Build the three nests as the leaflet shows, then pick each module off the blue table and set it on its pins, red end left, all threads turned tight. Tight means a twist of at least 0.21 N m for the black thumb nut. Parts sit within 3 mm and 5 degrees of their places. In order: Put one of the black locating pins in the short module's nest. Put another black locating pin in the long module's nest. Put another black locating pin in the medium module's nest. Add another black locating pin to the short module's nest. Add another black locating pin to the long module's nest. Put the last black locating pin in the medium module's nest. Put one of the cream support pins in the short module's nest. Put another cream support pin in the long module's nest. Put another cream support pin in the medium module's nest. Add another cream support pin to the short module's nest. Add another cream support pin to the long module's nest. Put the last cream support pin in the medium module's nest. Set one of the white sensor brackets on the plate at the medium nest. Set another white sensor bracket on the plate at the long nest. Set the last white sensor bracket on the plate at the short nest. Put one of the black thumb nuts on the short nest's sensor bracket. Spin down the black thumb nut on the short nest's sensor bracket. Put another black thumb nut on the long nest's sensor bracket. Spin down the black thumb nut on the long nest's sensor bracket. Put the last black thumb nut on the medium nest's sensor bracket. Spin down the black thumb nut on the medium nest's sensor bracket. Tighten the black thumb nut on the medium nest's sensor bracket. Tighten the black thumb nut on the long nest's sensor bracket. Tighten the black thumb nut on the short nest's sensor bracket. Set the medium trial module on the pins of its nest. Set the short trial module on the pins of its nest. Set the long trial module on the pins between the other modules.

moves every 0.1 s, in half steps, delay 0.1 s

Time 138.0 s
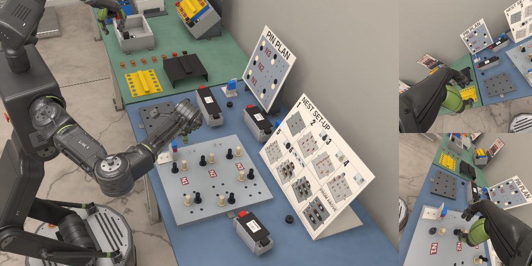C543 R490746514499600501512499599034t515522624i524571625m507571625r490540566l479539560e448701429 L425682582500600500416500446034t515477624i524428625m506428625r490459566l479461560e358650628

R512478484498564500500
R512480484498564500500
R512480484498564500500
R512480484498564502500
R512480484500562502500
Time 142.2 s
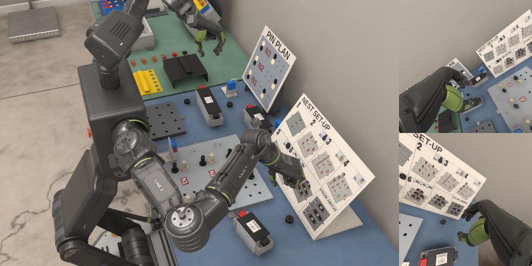C543 R565736454499600501600501509034t515522624i524571625m507571625r490540566l479539560e497700389 L510681546500600500406501466034t515477624i524428625m506428625r490459566l479461560e455650605

hold
hold
hold
hold
hold
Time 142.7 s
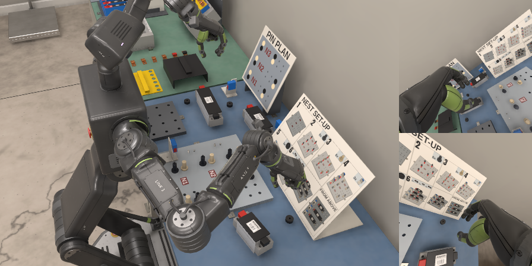C543 R566737454499600501600501509034t515522624i524571625m507571625r490540566l479539560e497700389 L511682545500600500406500466034t515477624i524428625m506428625r490459566l479461560e456650605

L509512505
L523528507
L540548511502498502500
L553562517504498501500
L561572518504498499500
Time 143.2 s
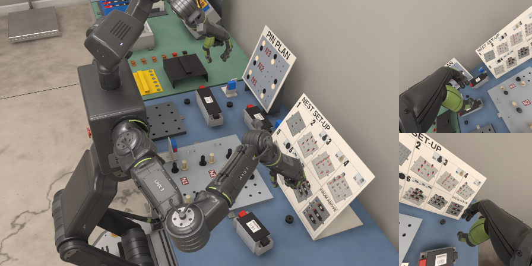C543 R566737454499600501600501509034t515522624i524571625m507571625r490540566l479539560e497700389 L518690547499600502406500465034t515477624i524428625m506428625r490459566l479461560e459653605

L563578520504498499500
L563580520504496499500e540534496
L563580520e539534493
L565578519502498500500e541538490
L565578519504498501500e543542488
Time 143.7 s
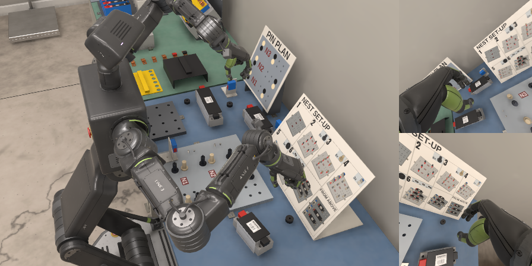C543 R566737454499600501600501509034t515522624i524571625m507571625r490540566l479539560e497700389 L536712552498600505407500463034t515477624i524428625m506428625r490459566l479461560e470663605

L567580519504498501500e544544484
L567580519504498499500e542544482
L565578519504496499500
L565576519
L565576519504498499500
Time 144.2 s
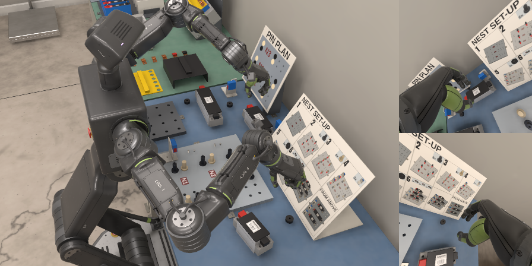C543 R566737454499600501600501509034t515522624i524571625m507571625r490540566l479539560e497700389 L555734557496600509408499461034t515477624i524428625m506429625r490459566l479461560e482675601

L568578521504498499500
L567578519504498499500e537554463
L565578519504496499500e534554457
L561572518
L555564517502498498500
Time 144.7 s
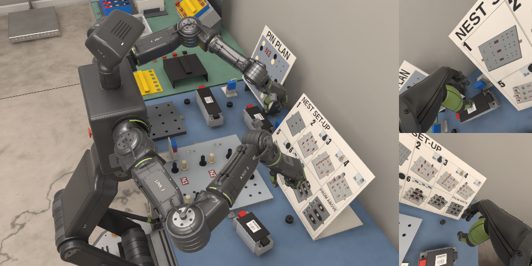C543 R566737454499600501600501509034t515522624i524571625m507571625r490540566l479539560e497700389 L574756562494599512409499459034t515477624i524428625m506428625r490459566l479461560e492690592

L542548514502498498500
L528532510
L513512504502500498500
hold
hold
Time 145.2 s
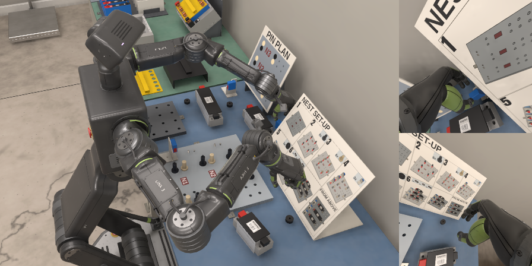C543 R566737454499600501600501509034t515522624i524571625m507571625r490540566l479539560e497700389 L583766564494599514409500458034t515477624i524428625m506428625r490459566l479461560e497701584

hold
hold
hold
L498510502500498500500
L498524502
L498538502
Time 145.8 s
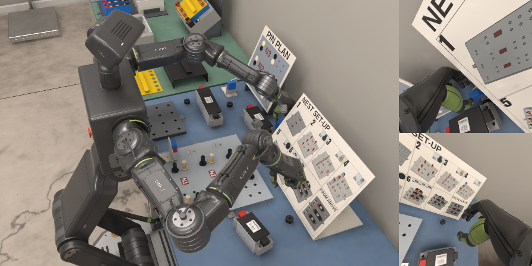C543 R566737454499600501600501509034t515522624i524571625m507571625r490540566l479539560e497700389 L583768565494599514410500457034t515477624i524428625m506428625r490459566l479461560e497701583

L496544503
L496540503
L496528501
L496514501
Lt499502500
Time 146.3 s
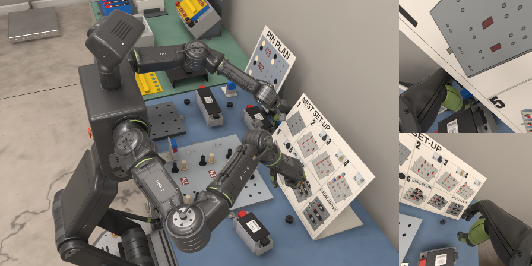C543 R566737454499600501600501509034t515522624i524571625m507571625r490540566l479539560e497700389 L583778565494599514410500457032t516476624i524428625m506429625r490459566l479461560e498708582

hold
Lt498503500
Lt498497500i500505500m500505500
Lt499496500
Li500505500m500505500
L496496503t499496500i500505500m500505500
Li500505500m500505500
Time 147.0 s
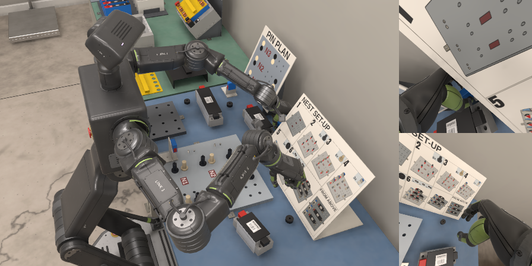C543 R566737454499600501600501509034t515522624i524571625m507571625r490540566l479539560e497700389 L583778565494599514410500457024t515473624i524433625m506433625r490459566l479461560e498708582

Lt500496500i500506500m500505500
Lt500501500i500503500m500501500
Lt501494498i499503499m500503498r500500499
Lt501486496i499505498m500505497r500500497l500500498
Lt502481494i499507497m500508496l501500497
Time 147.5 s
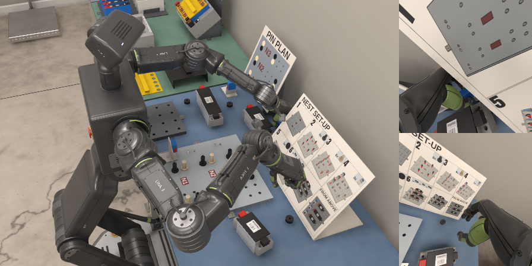C543 R566737454499600501600501509034t515522624i524571625m507571625r490540566l479539560e497700389 L583778565494599514410500457019t515472624i524438626m506437626r490459566l479461560e498708582

L496494503r500500497
L496478503t501483495i499508497r500500497l501499497
L498458500
L498432500r500500497l500500498
L496408501r500500497l500500498
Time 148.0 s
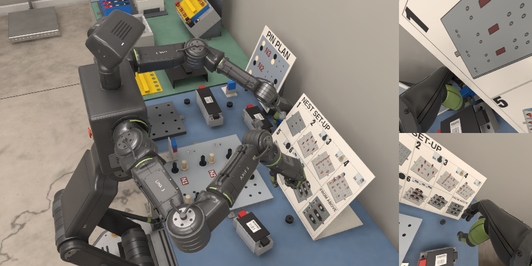C543 R566737454499600501600501509034t515522624i524571625m507571625r490540566l479539560e497700389 L583774565494599514410500457017t515470624i524438625m507438625r490460561l479460555e497706583

L496394501e496444501
L496388501r500499497l500499498e497442494
L498386500e495448491
L498386500e496450484
L496390501t502484495r500499499l500499499e495452480
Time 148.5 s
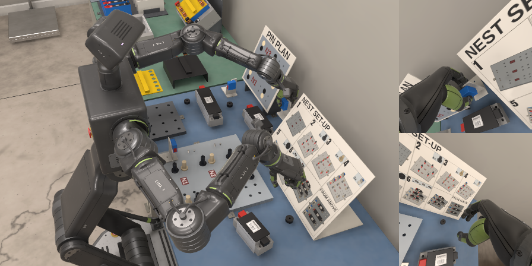C543 R566737454499600501600501509034t515522624i524571625m507571625r490540566l479539560e497700389 L583746565494599514410501457017t515470624i524438625m507438625r490459557l478460552e495691584

L496390501
L498390500
L494402499m499508497r499499499l500499499e500476470
L486430498500510500500
L477458495500522500500
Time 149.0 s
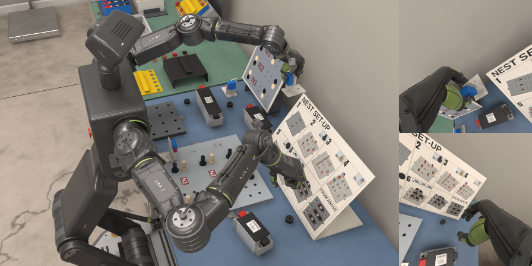C543 R566737454499600501600501509034t515522624i524571625m507571625r490540566l479539560e497700389 L583717564494599513410500457017t515470624i524438625m506438625r490458556l478458551e494680579

L467482494500536500500
L454498492500548500500
L446510487498556500500
L443516486498558502500
L443520486498560502500e467520567
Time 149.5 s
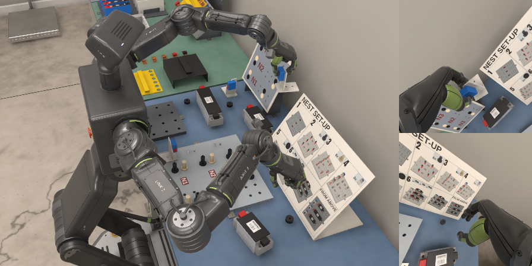C543 R566737454499600501600501509034t515522624i524571625m507571625r490540566l479539560e497700389 L574713562499599515400500493017t515470624i524438625m506438625r489457556l478458551e487679595

L445522485498558500500
L443524486498560500500
L443526486498560502500
L446528487498558502500
L446528487498558500500
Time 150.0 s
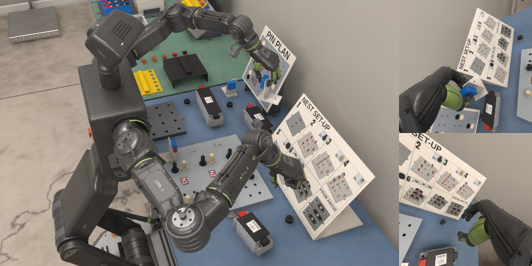C543 R566737454499600501600501509034t515522624i524571625m507571625r490540566l479539560e497700389 L560720557506599514412499547017t515470624i524438625m506438625r489457556l478458551e479686611

L446528487498560500500e482536529
L446528487500558502500
L446530487500558502500
L446532487498560502500
L448530487498560500500
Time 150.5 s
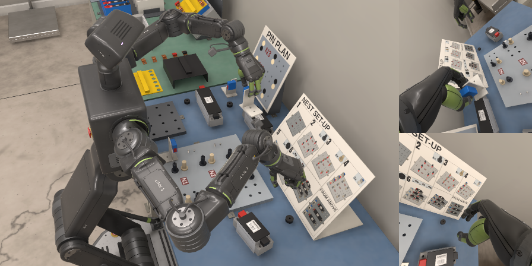C543 R566737454499600501600501509034t515522624i524571625m507571625r490540566l479539560e497700389 L545728553512599509451498587017t515470624i524438625m506438625r489457556l478458551e475697619

L446532487498560500500
L446532487500558502500e502530500
L446534487500558502500e506524497
L448534487500558500500e505526495
L448536487500558500500e509532491
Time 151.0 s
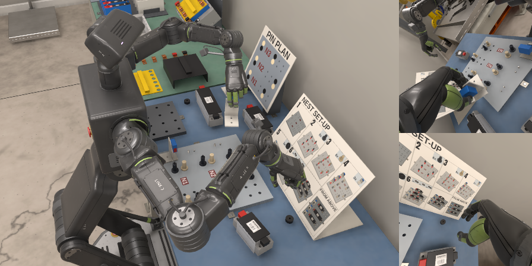C543 R566737454499600501600501509034t515522624i524571625m507571625r490540566l479539560e497700389 L531738549514599501505499600017t515470624i524438625m506438625r489457556l478458551e474706620

L448534487498558502500e511528488
L446536487498560502500
L448540487500560502500
L448538487500558500500
L446542487500558500500e516518482
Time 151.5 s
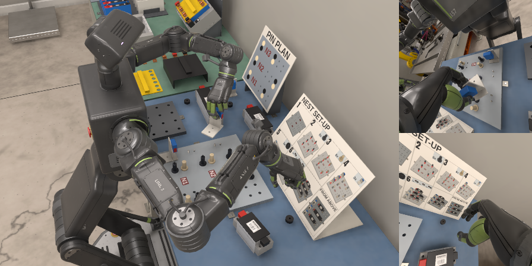C543 R566737454499600501600501509034t515522624i524571625m507571625r490540566l479539560e497700389 L518748545511599493558499582017t515470624i524438625m506438625r489457556l478458551e477714616

L448546487500558500500e516512482
L450548487500556500500e517518477
L456548490500550500500e515522478
L471544494500534500500e510522483
L484536498500516502500e505518489
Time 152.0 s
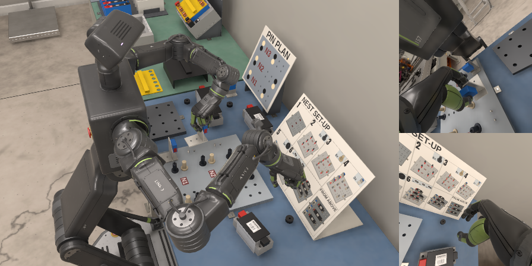C543 R566737454499600501600501509034t515522624i524571625m507571625r490540566l479539560e497700389 L504762541506599488591499541017t515470624i524438625m506438625r489457556l478458551e481719611

L492520501
L496506501
hold
hold
hold
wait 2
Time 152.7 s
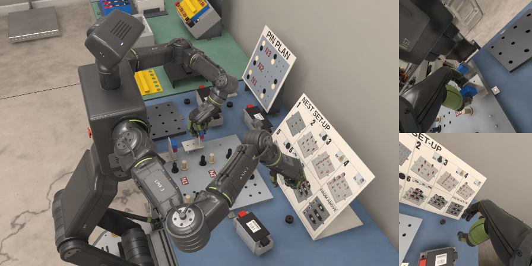C543 R566737454499600501600501509034t515522624i524571625m507571625r490540566l479539560e497700389 L502767541504599488594500534017t515470624i524438625m506438625r489457556l478458551e481722610

hold
L501504494498500498500
L502510488496500499500
L501508492
L498504498
hold
L498502502
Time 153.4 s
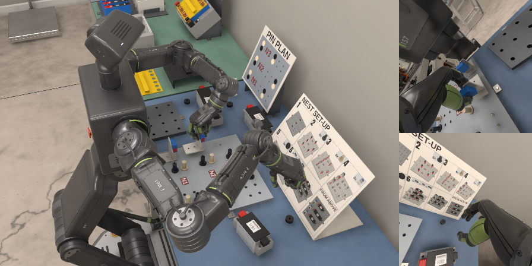C543 R566737454499600501600501509034t515522624i524571625m507571625r490540566l479539560e497700389 L503769539505599486594500534017t515470624i524438625m506438625r489457556l478458551e482723609

L498504502
L498506500
L498508500
L496508501t501483495
L496510501
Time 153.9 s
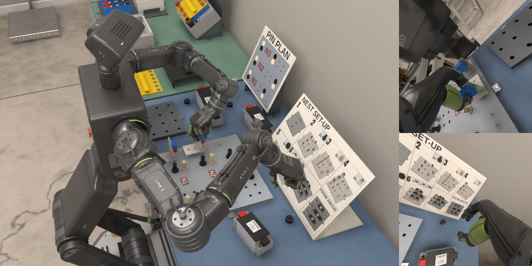C543 R566737454499600501600501509034t515522624i524571625m507571625r490540566l479539560e497700389 L503771539505599486594500534017t515470624i524438625m506438625r489457556l478458551e482724609

L498510502
L498510502
L498506500
L498502500
hold
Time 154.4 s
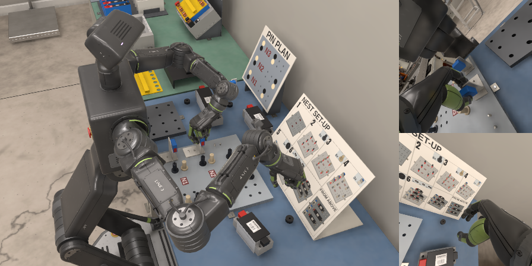C543 R566737454499600501600501509034t515522624i524571625m507571625r490540566l479539560e497700389 L503774539505599486594500534017t515470624i524438625m506437625r489457556l478458551e481726609

hold
Lt500492498i499504499m500504499
Lt501500500i500501500m500501500
Lt500502500i500498500m500498500
Lt500504500i500496500m500496500
Lt500507500i500492500m500492500r500501502l500501501
Lt500506500i500493500m500493500r501503503l501503503
Lt500503500m500496500r500502506l501502506
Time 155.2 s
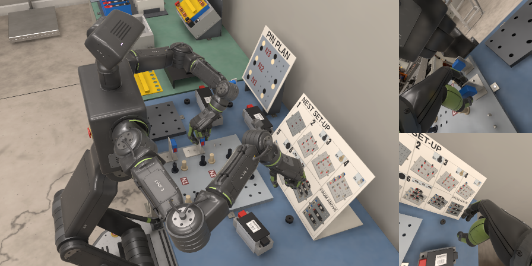C543 R566737454499600501600501509034t515522624i524571625m507571625r490540566l479539560e497700389 L503774539505599486594500534026t515474624i524433625m506433625r490458556l478458551e481726609

Rt500496500i500505500m500504500 L496494501r500501504l501502505
L496480501r500500503l500500502
L497462505500498500500r500500502l500500502
Ri500501500 L497446519500486500500r500500502
L497436535500472502500r500500502l501501502e475464540
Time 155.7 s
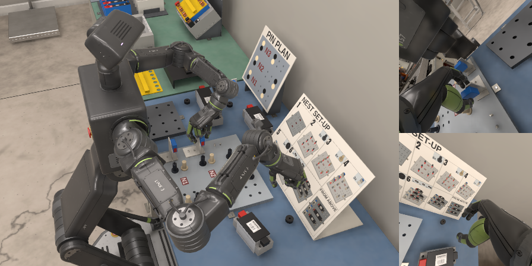C543 R566737454499600501600501509042t515519624i524576625m507575625r490540566l479539560e497700389 L503770539505599486594500535034t515477624i524428625m506429625r490460562l478461557e481724609

L497442553502456502500r500500502l501500502
L497450567502444502500r500500502
L496460571502440502500
L496464573502438502500r500500501
L497470569501440504500e420480551
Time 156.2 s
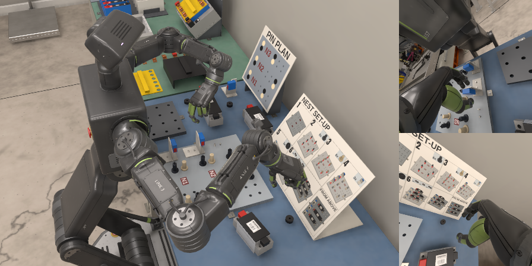C543 R566737454499600501600501509042t515518624i524576625m507575625r490540566l479539560e497700389 L503756554509599491570500571034t515477624i524428625m506429625r490460565l479461559e467717625

L497472569501438504500e417476546
L498474573503438504500
L498476573503440504500
L498476571500438502500
L498478573500438502500
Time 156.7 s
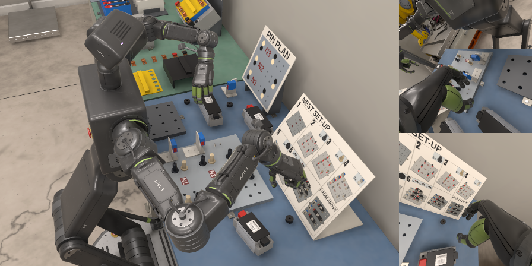C543 R566737454499600501600501509042t515518624i524576625m507575625r490540566l479539560e497700389 L503749573509600498519501598034t515477624i524428625m506429625r490460566l479461559e445711636

L498478571501440504500
L498480571501440504500
L498482571498438502500
L498482571498438502500
L498482571498440502500
